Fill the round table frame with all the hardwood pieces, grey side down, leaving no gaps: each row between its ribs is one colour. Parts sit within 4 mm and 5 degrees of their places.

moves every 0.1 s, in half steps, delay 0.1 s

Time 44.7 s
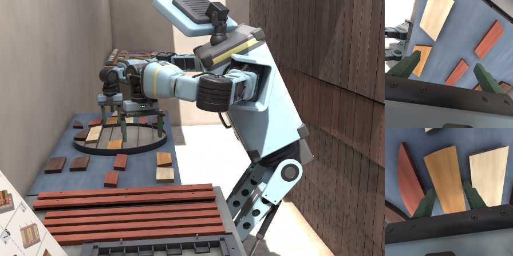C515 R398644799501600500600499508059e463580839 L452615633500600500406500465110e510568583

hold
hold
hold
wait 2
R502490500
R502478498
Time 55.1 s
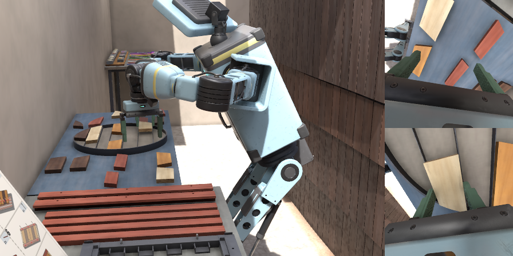C515 R442639756500600500400500491057e457578831 L452615633500600500406500465110e510568583

R500510504
R500506502
R500504500
hold
hold
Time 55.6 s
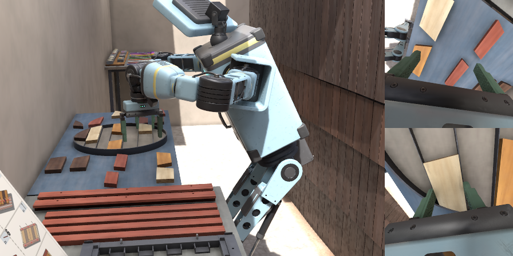C515 R442641756500600500400500491057e458579832 L452615633500600500406500465110e510568583

R500502500500500500510
R500502500500500500507
hold
hold
R500498500
R500492500
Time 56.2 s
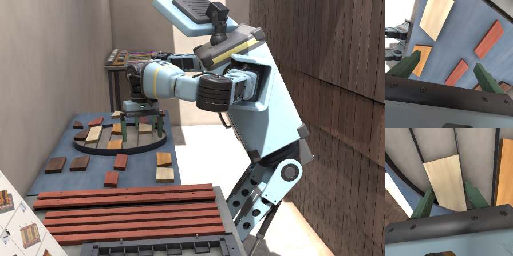C515 R442641756500600500400500491064e458579832 L452615633500600500406500465110e510568583

R500480502
R502470504
R507470518500500500506
R509478540
R516486570
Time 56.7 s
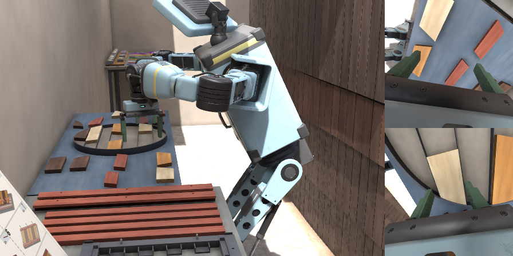C515 R442635759500600500400500491070e459577834 L452615633500600500406500465110e510568583

R523494595500502498500e568490578
R528502611e589492589
R528508615e601500585
R528516613e604504573
R525524601500502500500
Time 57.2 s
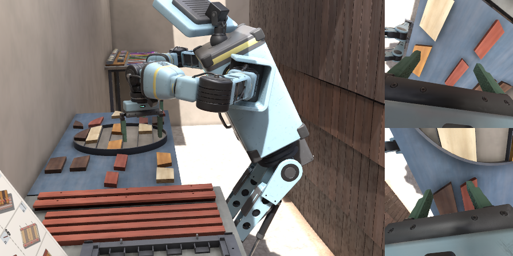C515 R449635787500600500400500492070e479575854 L452615633499600500406500465110e510568583

R520526577
R512520552
R505512528502500500500
R502506510
hold
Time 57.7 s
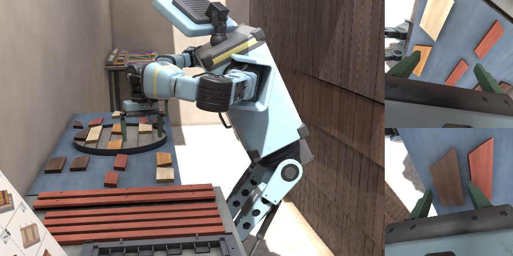C515 R452640802500600500400500493070e497576864 L452615633500600500406500465110e510568583

R500500500
hold
R500506500
R500516500
R500520500
R500516500
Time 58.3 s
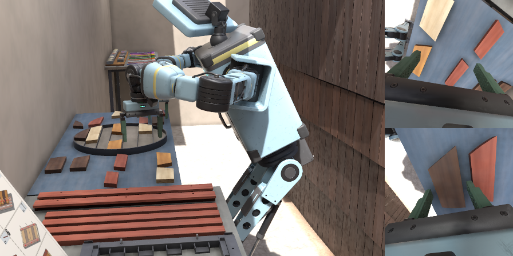C515 R452642802500600501400500493070e497577864 L452615633500600500406500465110e510568583

R498510500
hold
R500500500
R502500500500500500476
hold
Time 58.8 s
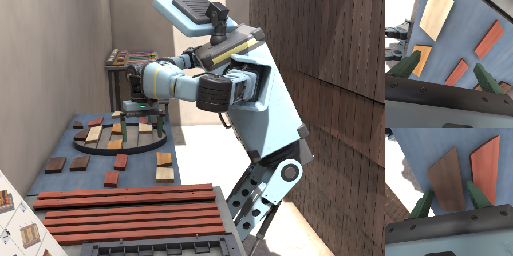C515 R452644802500600501400500493070e496578864 L452615633500600500406500465110e510568583

R500500500
hold
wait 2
R500490500
R500478498
R498462496
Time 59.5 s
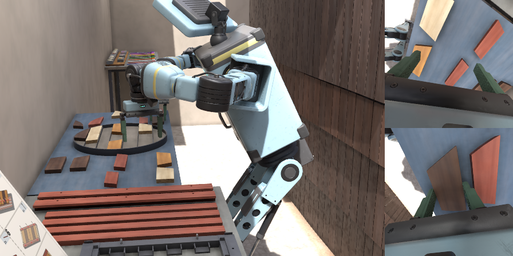C515 R452643802500600501400500493055e497577864 L452615633500600500406500465110e510568583

R494450492
R483456475
R469472453
R452486425e410492453
R439496406500498500500e392492431
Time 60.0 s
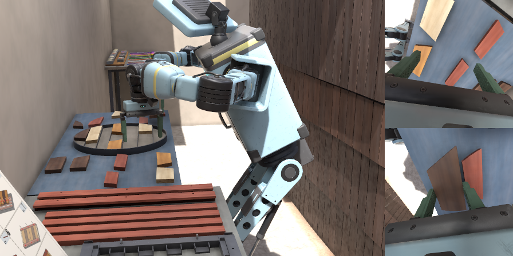C515 R449633797500600501400500493055e490576861 L452615633500600500406499465110e510568583

R433502396e391498419
R431506394500498500500e401504415
R437508404e417504415
R447510418498498502500e438506424
R462508441e460506447
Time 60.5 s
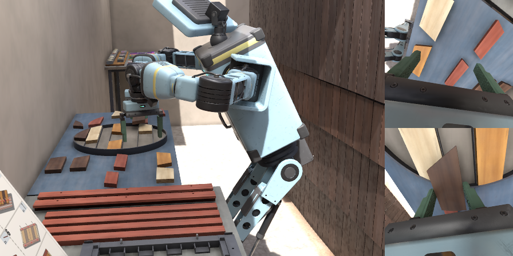C515 R432634770501600501400501492055e463575840 L452615633500600500406500465110e510568583

R477506465e477504467
R490504486500500500500
R496500496
hold
hold
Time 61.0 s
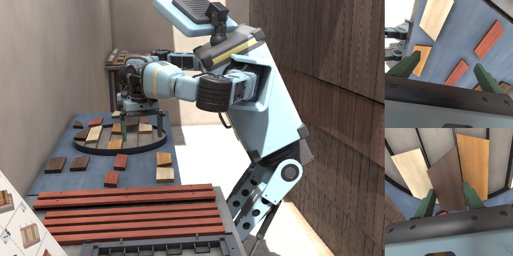C515 R426636761501600500400501491055e457576831 L452615633499600500406500465110e510568583

R500504500
R500510500
R500516500
R500518502
R500514504
R500508506
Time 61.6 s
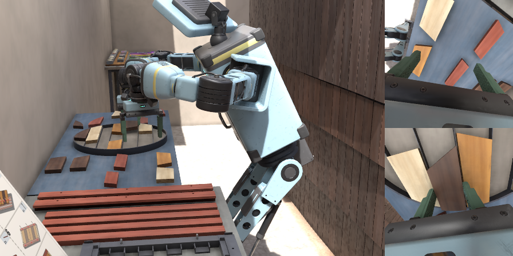C515 R426639761501600500400501491055e457578831 L452615633500600500406500465110e510568583

R500504504
hold
R500502502
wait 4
R500502502502502500510
R500502502502502500506
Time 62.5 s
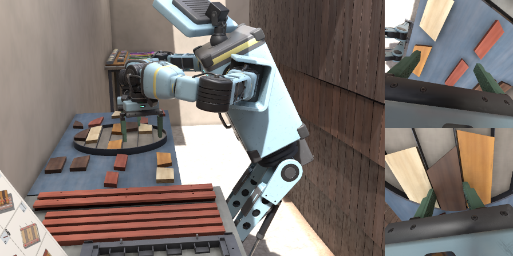C515 R426640761500600500400500491055e458578832 L452615633500600500406500465110e510568583

R500502500500500500500
hold
R500500500
R500494500
R500486502
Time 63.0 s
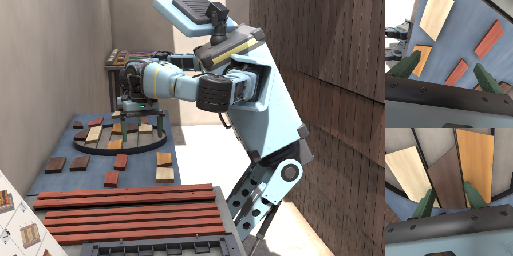C515 R426640762500600500400500491061e458578832 L452615633500600500406500465110e510568583

R500476504
R501474520500500500511
R503480546
R506490578
R507496606e564492576
